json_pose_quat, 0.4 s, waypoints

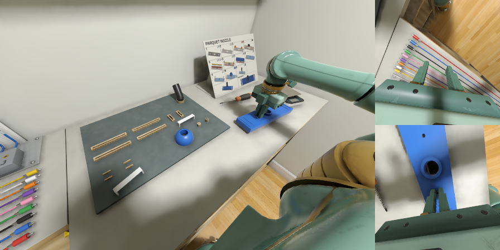R 367 -561 51, 0 -6 -100, -99 15 -1, 8. L 459 354 159, 1 0 -100, -39 92 -1, 43. Base. Head -37 44. Camera 213 -49 403, 57 -43 -70, -60 -80 0
{"right": {"position": [0.367, -0.561, 0.051], "rotation": [0.020, 0.653, -0.757, 0.021], "gripper": 0.008}, "left": {"position": [0.459, 0.354, 0.159], "rotation": [0.002, -0.197, 0.980, -0.002], "gripper": 0.043}, "base": [0.000, 0.000, 0.000], "head": [-0.642, 0.771]}

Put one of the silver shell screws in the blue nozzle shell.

{"right": {"position": [0.367, -0.561, 0.050], "rotation": [0.022, 0.653, -0.757, 0.016], "gripper": 0.023}}
